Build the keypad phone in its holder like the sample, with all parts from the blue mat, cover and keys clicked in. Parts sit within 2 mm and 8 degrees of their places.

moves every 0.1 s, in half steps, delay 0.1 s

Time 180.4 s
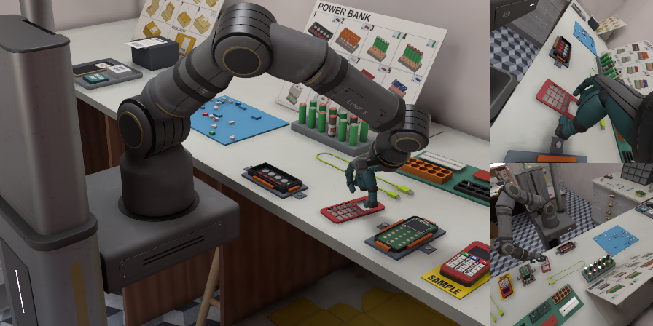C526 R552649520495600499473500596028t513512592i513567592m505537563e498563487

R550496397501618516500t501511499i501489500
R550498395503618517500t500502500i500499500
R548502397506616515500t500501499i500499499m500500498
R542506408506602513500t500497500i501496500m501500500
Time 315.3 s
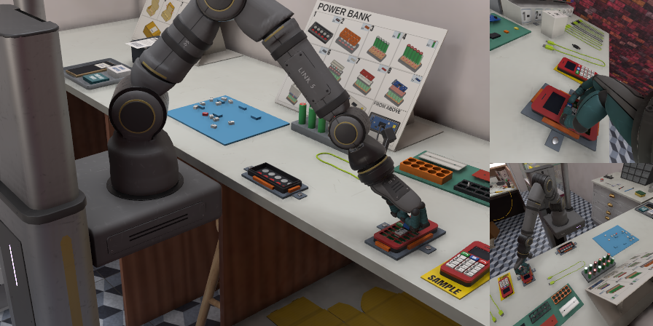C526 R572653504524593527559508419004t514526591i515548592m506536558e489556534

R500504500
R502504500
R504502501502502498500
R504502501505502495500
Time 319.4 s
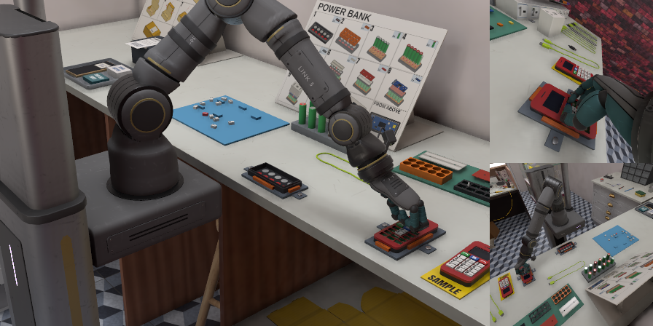C526 R572654504523596515556500417001t515529591i515548592m506536562e492560548

Rt500502500
Rt500503500
Rt500504500
Rt500504500
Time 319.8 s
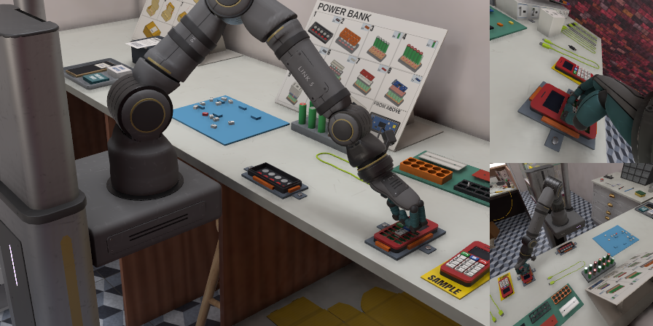C526 R571654504523596515556500417000t515531591i516543592m506536562e492560548

R500502500t500505500
R500506500t500502498i500497498
R500510500m500500498
R500514500t500502498m500500497
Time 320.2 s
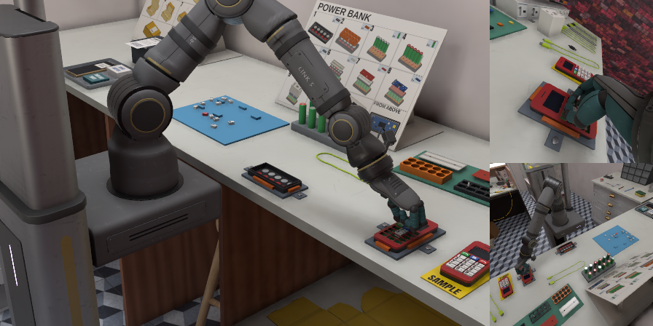C526 R571654504523596515556500417000t514534591i516543592m506536562e492560548

R500516500
R500516500t501503499i501496499m500500498
Rt501506498i501494497m500500498
Rt501508497i501492496m500500497
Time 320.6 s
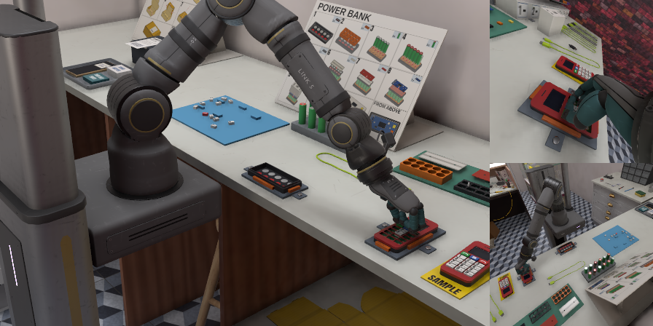C526 R572655504523596515556500417000t515534590i516542591m506536559e493560547

hold
Rm500500497
hold
Rm500500498
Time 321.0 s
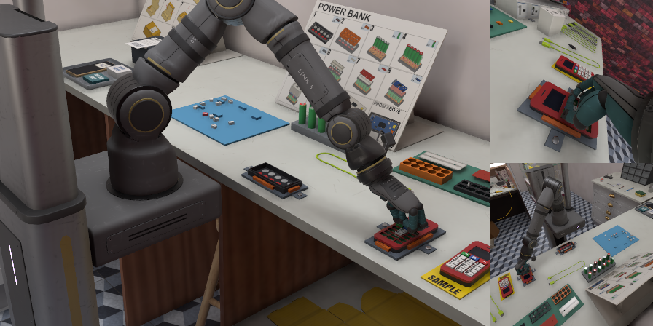C526 R571655504523596515556500417000t516534590i517542590m506537555e493560547

R502508502m500501498
R502500502
R502494502t500506497i500494497m500501500
R502486502t499500499i499500499m500499504
R500476502t500493500i499509501m500500505
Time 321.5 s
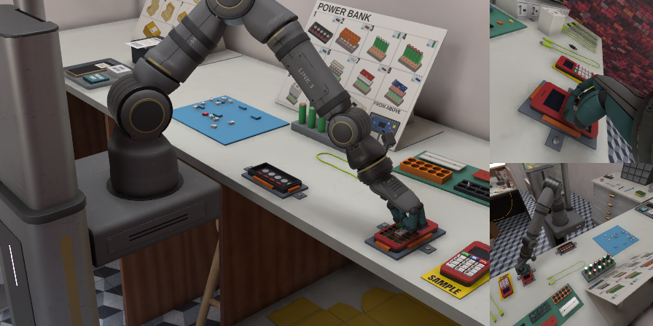C526 R571655504522596515556500417000t515534590i517541591m506538554e492560548

R499462508500498500500t500491501i498513501m500498507
R496452526500492498500m500500505
R491446551500486498500m500500504
R486448585502476498500t500499500i500501500
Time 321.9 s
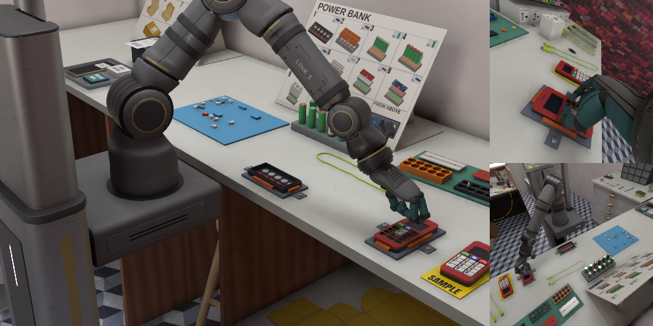C526 R571649506523596516557500418007t515525591i515554592m506536561e490558549

R480454620502466498500
R473466648505458497500
R468478667505452497500
R462490674505448497500
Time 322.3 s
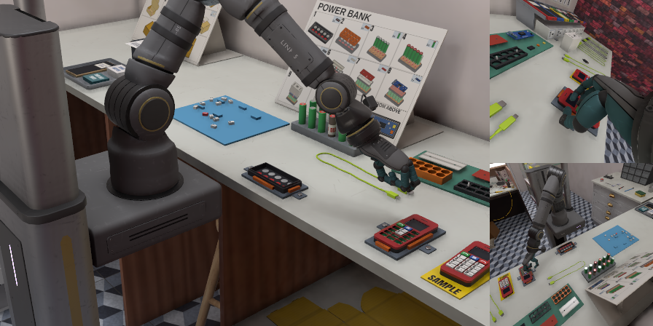C526 R568642524521596521571500429008t515525591i515554592m506536562e480552552

R458496674505446497500
R455498671507446497500
R450498664507448497500
R445498659508448499500
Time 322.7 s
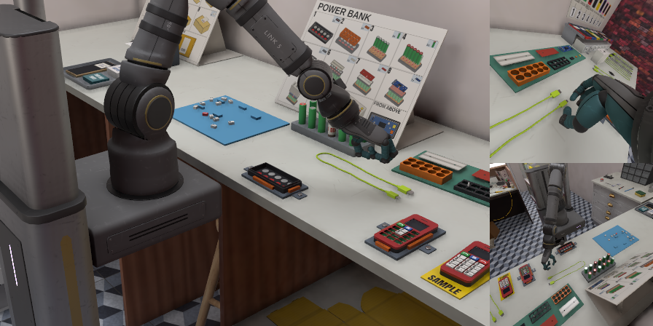C526 R561641551516595528588500452008t515525591i515554592m506536562e471548551

R439500654508448499500
R433498647508446499500
R428498640506446499500
R421496631506446499500
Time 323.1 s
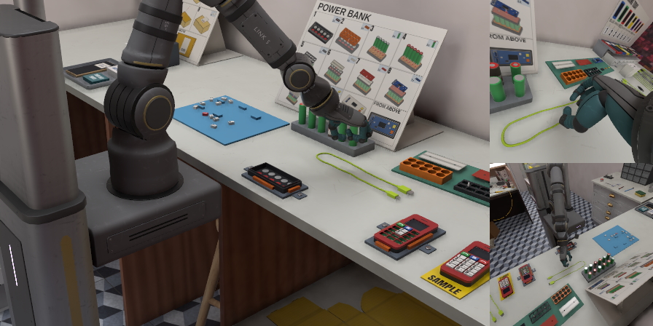C526 R552642575508593535598500478008t515525591i515554592m506536562e467546548

R416496626508448499500
R407498616508448501500
R402496611508448501500
R395498604508446501500
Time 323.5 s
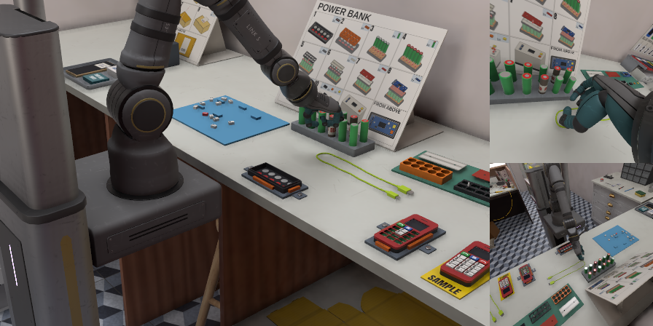C526 R538642594498592539600500506008t515525591i515554592m506536562e466544543

R388498597508446501500
R383500590508446503500
R378500583508448503500
R374500576507448505500
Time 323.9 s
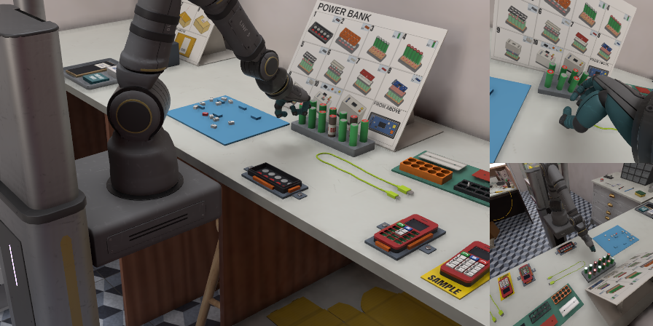C526 R521641609486591539594500534008t515525591i515554592m506536562e466544539

R370500571507448505500
R365504566507448505500
R364510562507448505500
R369522555507450505500
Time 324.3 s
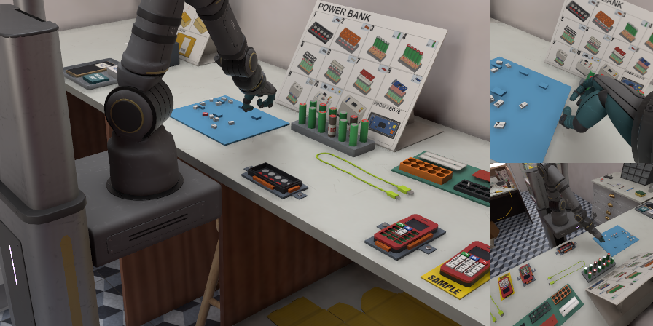C526 R500642619474590536581500558008t515525591i515554592m506536562e467544537

R383534547505456505500
R409544537503466505500
R435548525503476505500e534520548
R461546516502484502500
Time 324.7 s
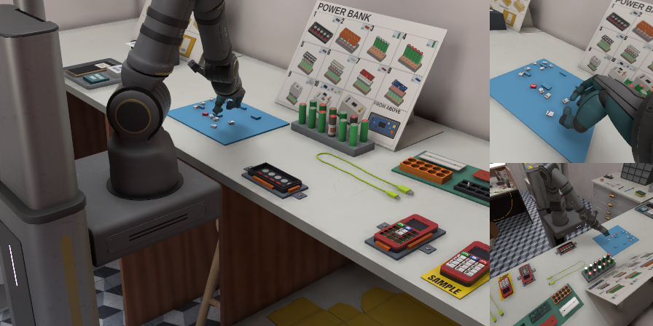C526 R482647627464588532566500575008t515525591i515554592m506536562e472546540

R481538507
R494528501
hold
hold
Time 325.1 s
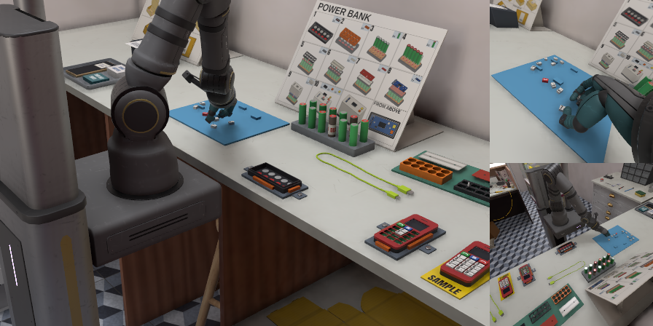C526 R478652628462588530562500578008t515525591i515554592m506536562e476549546

hold
hold
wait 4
R501498504500508502500t500497500i500502500
R501498508500520502500
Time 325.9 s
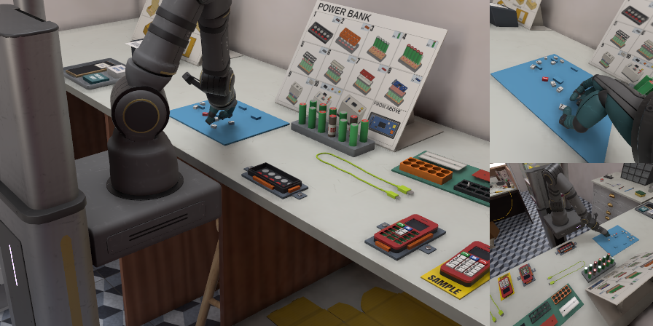C526 R478653628462588530562500578008t515525591i515554592m506536562e477549547

R502498514500540500500
R503496521500558500500
R504496525500576498500
R504496525500586500500
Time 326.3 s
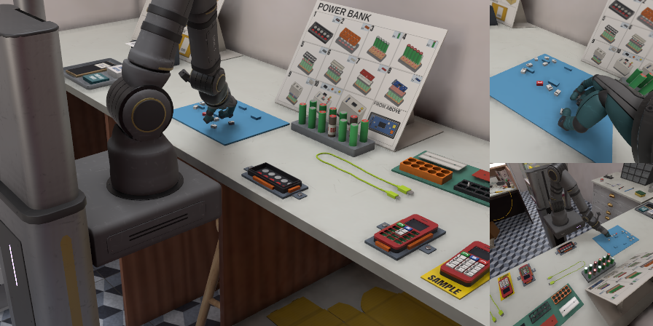C526 R478653631468587537577501564011t515522591i515556592m506536562e470548551

R501496518500596498500
R496498510498606500500
R489502496498614500500
R481504483496620501500
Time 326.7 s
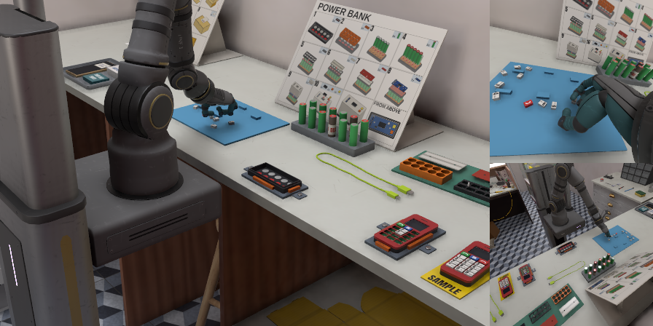C526 R480652635491587549598500519011t515522591i515556592m506536562e461548559

R473506469496616501500
R471506465496606501500
R473504467496588501500
R480502474496566499500
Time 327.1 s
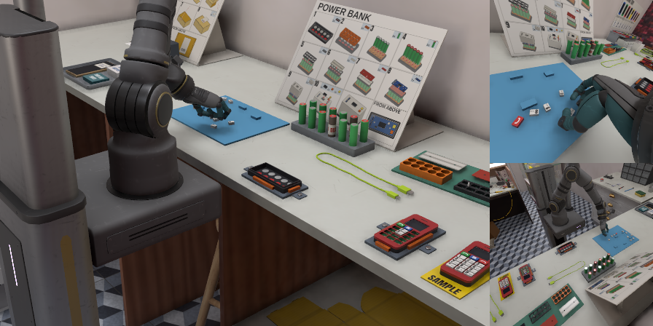C526 R477652631519587545592501460011t515522591i515556592m506536562e458552569

R487502482498544500500
hold
hold
hold
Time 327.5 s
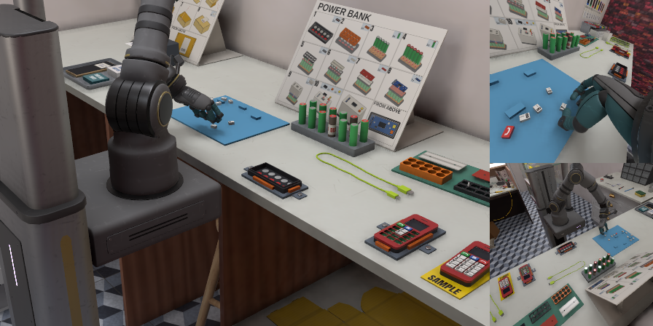C526 R475653628529587539579500439011t515522591i515556592m506536562e457555574

hold
hold
hold
hold
R504498499
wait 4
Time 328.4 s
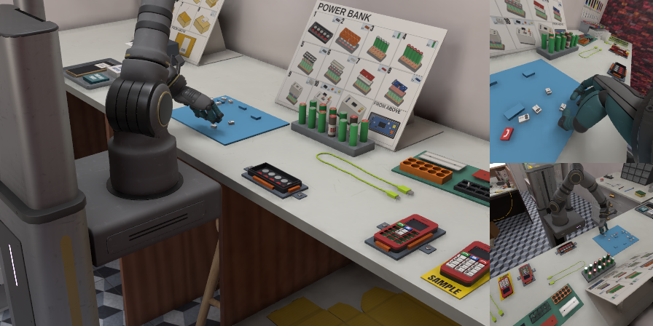C526 R475653628530587538579500439011t515522591i515556592m506536562e457556574

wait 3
R506504501
R511508504
R515514507
R515516507
R511518504
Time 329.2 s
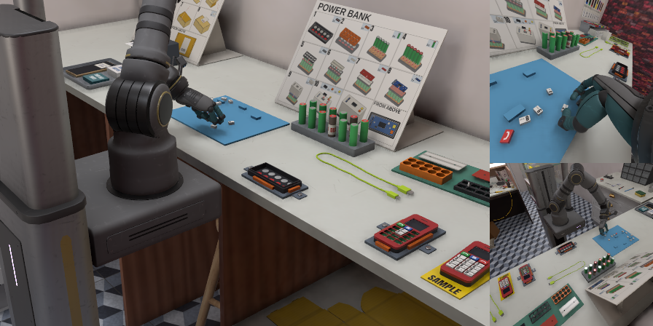C526 R477654629530587538579500439011t515522591i515556592m506536562e458556575

R508516501
R504512501
hold
hold
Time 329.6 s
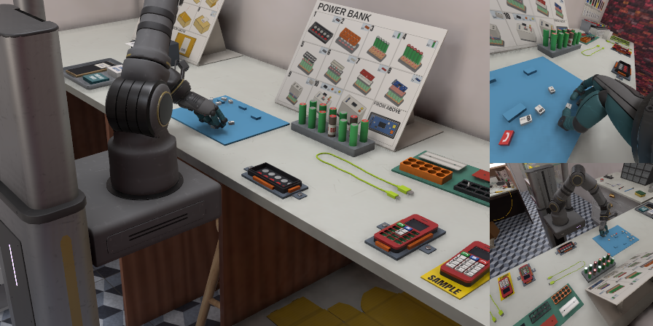C526 R478657629530587538579500439011t515522591i515556592m506536562e458558577

R502502498
Rt500503500i500497500
Rt500505500i500495500
Ri500495500
Rt500503500i500495500
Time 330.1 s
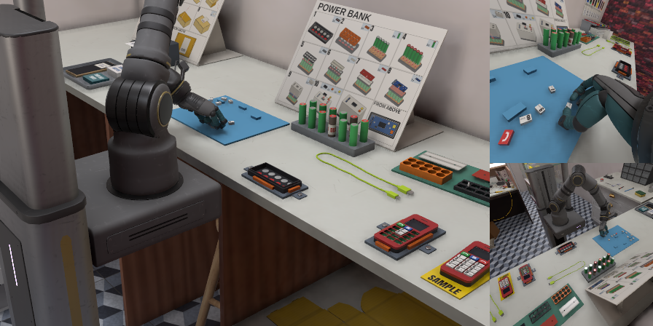C526 R478657629530587538579500439008t515524591i515553592m506536562e458558577

Rt500502500i501495500
Ri501495500
Rt500499499i500498499
Rt500500498i500498498m500500498
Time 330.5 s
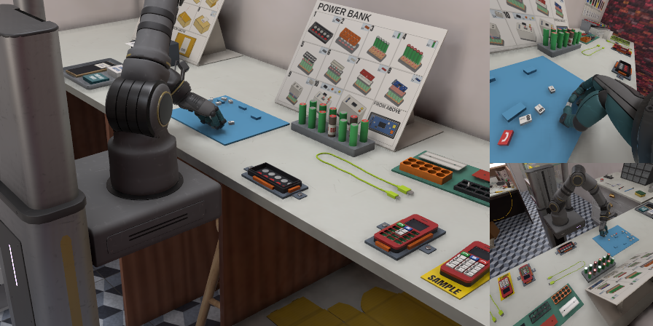C526 R478657629530587538579500439004t515527591i515549593m506536562e458558577

Rt500503498i500497498m500500497
hold
Rm500500497
hold
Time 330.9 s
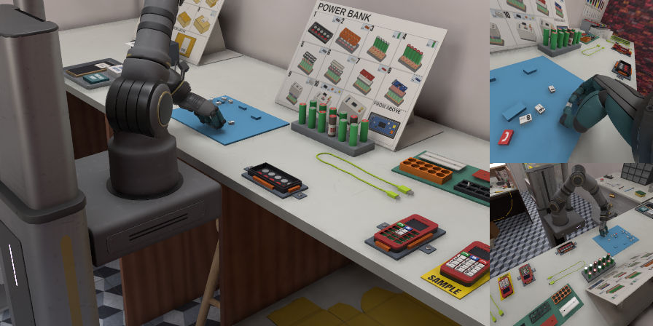C526 R478657629530587538579500439004t515526590i515548592m506537560e458558577

hold
R500496500
R500492500
R500488500
R504484499
R512478492
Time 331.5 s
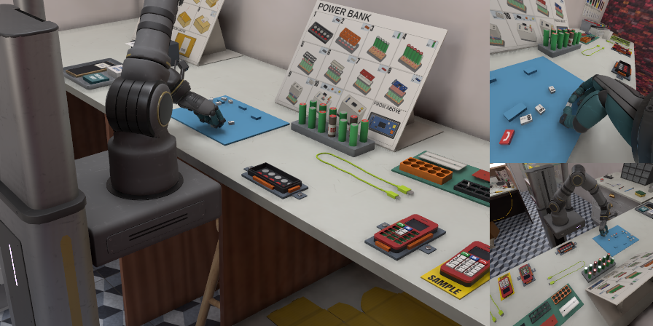C526 R477656629530587538579500439004t515526590i515548592m506537558e458558577

R525472484
R548470470498502502500
R572472455498504502500
R599480440497508504500
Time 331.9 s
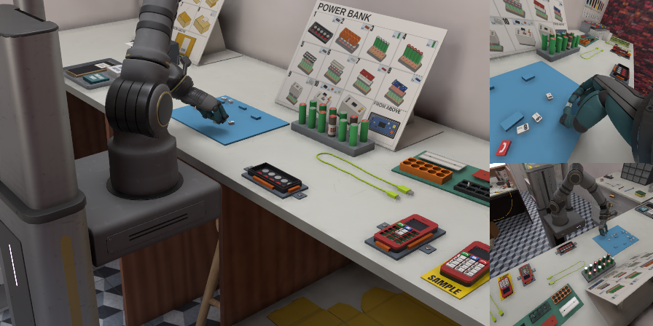C526 R480653627529588538579500439004t515526590i515548592m506537558e459555573

R620488425497510504500
R632494415497510504500
R635498407497512504500
R634500403499510504500
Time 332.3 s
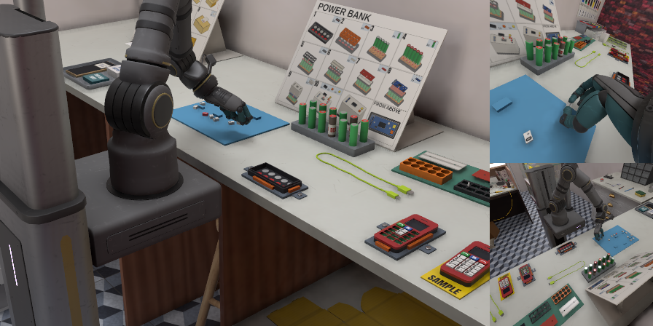C526 R497650617529589536576501435004t515526590i515548592m506537558e462550565

R629500398499512506500
R625500395499510506500
R620498392497512504500
R612498387497510504500
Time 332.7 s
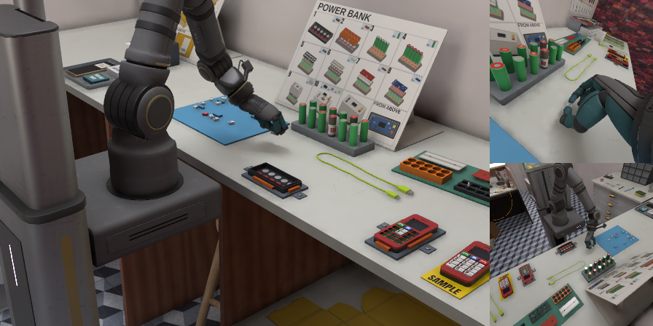C526 R517650602529590534572503431004t514526590i515548592m506537558e465548557

R605498384497512504500
R598500377499510504500
R592500374499512504500
R585498368499510504500
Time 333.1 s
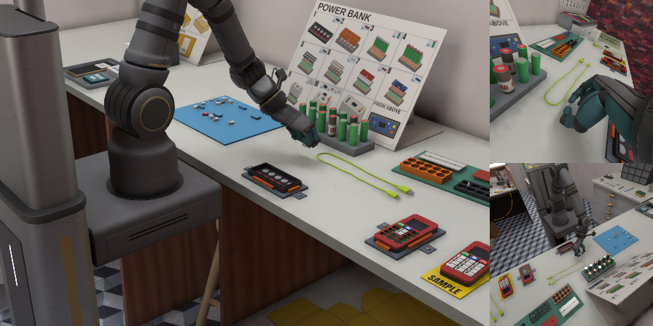C526 R534650585528591531568503427004t514526590i515548592m506537558e468547552

R578498365497510504500
R570498360497510504500
R565500355497512504500
R558500350499512506500
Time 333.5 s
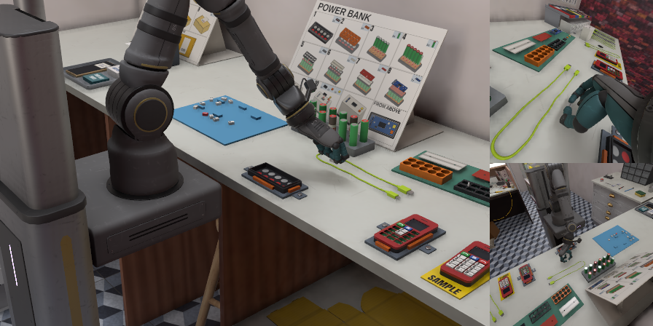C526 R546650564528592529564504423004t514526590i515548592m506537558e471547547

R553500345499512506500
R547498342499512504500
R543498339499510504500
R538498336499510504500
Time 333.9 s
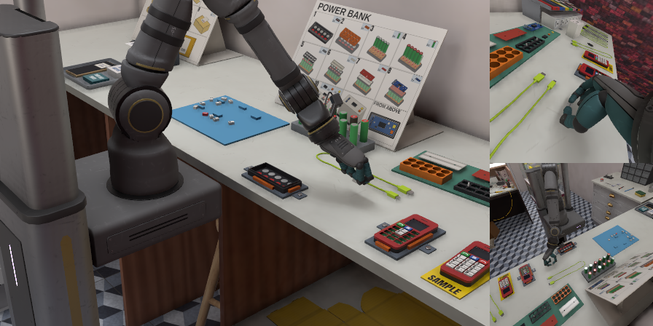C526 R555651541527592527559506420004t514526590i515548592m506537558e474547542

R534498337499510504500
R530498349497510504500
R524500368497508504500
R519504400498506502500
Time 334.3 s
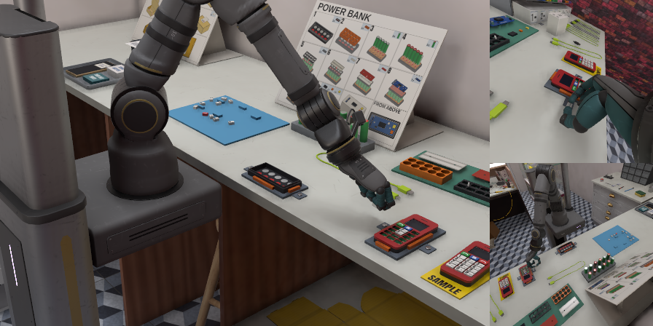C526 R560651516526593525555507417004t514526590i515548592m506537558e479549536

R512508429
R507508461500504500500t501503500
R503508482500502500500
hold
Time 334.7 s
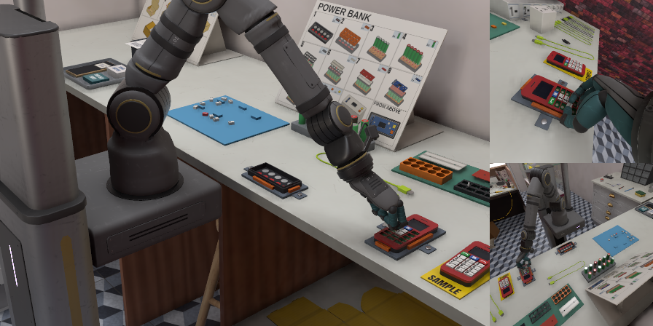C526 R563652502526594524552507415004t515526591i515548592m506537558e483551531

hold
hold
hold
hold
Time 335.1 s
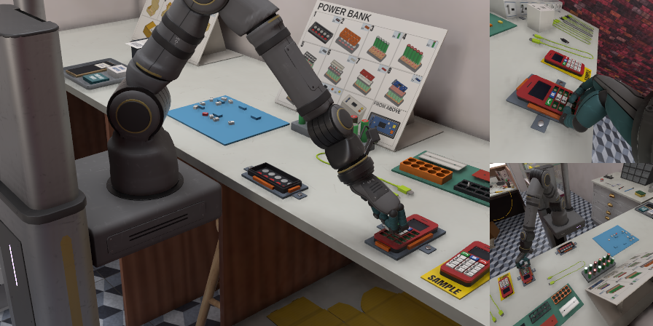C526 R563652501526594524552507415004t515526591i515548592m506537558e483552531

hold
hold
R500500502
hold
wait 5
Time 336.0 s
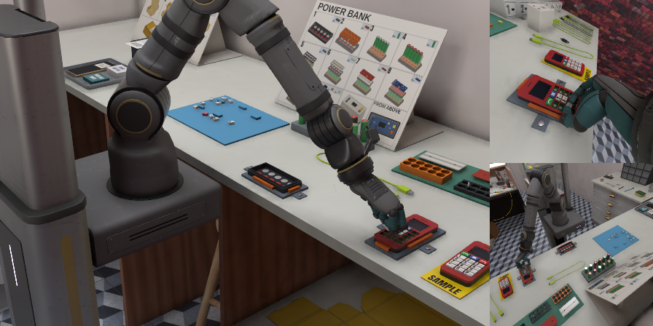C526 R563652501526594524552507415004t515526591i515548592m506537558e483552531

hold
R500502502
R500506502500498500500
R498508502
hold
R500504500
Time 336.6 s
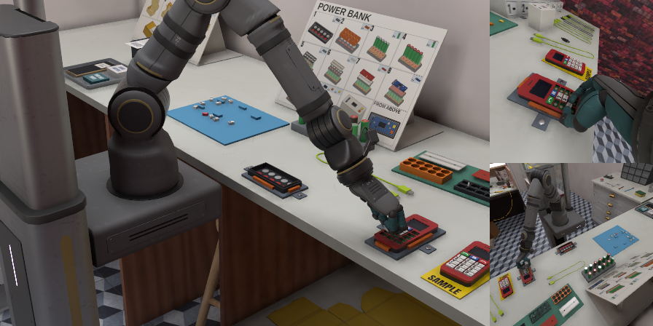C526 R562653502526594524553507415004t515526591i515548592m506537558e484552532

R500504500
R502504500
R502504500
R502510500507500497500e516512527
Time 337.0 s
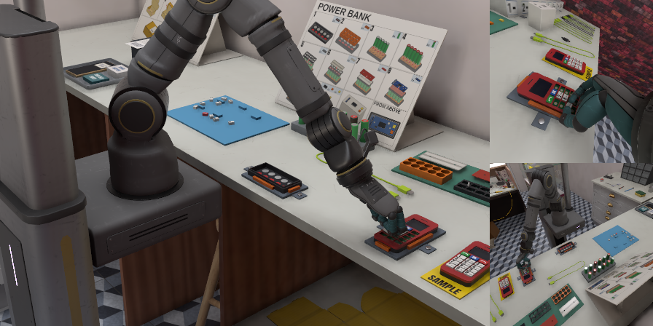C526 R562654502526594524553507415004t515526591i515548592m506537558e485552533

R502508500510500490500e524522563
R500506500514500478500e533536595
R502502500514502466500
R502498498511502459500
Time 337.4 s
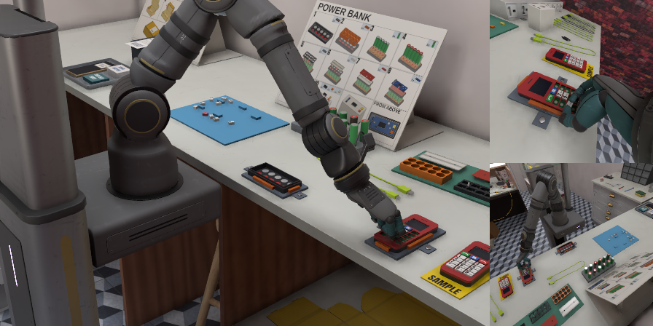C526 R562655502531590530553510416004t516526590i515549592m506537558e487554540

R502496498507502461500
R503496496503500470500
R501498496501500480500
R500500498
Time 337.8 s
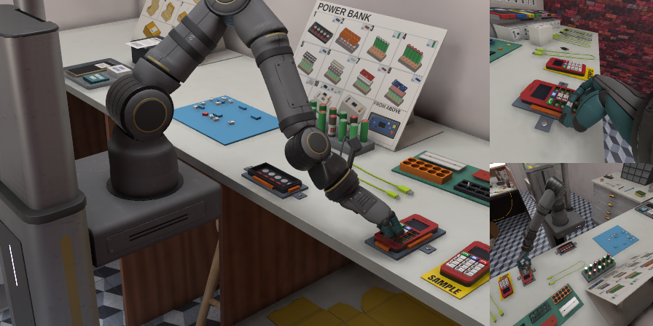C526 R563654502547582533554503416004t516526591i515549592m506537558e492561551

hold
hold
hold
Rt499503498
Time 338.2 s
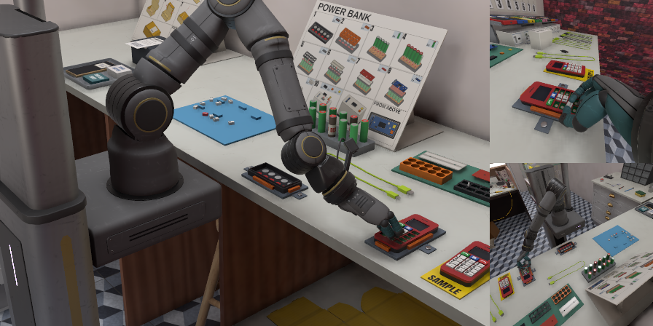C526 R563654502550580533554502416004t516526591i515549592m506537558e493562553

hold
hold
R500498500
R500494500
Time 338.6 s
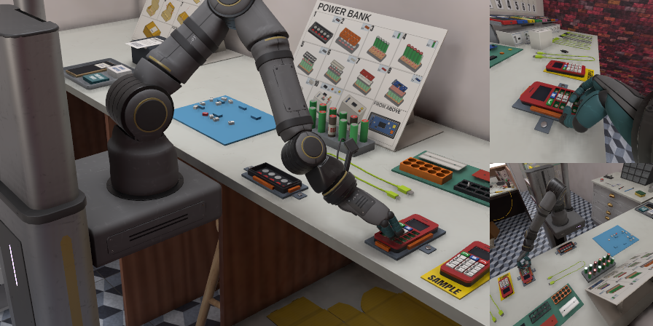C526 R563654502550580533554502416004t515526591i515549592m506537558e493562553

R500492500
R502492500
R502492500
R502492500
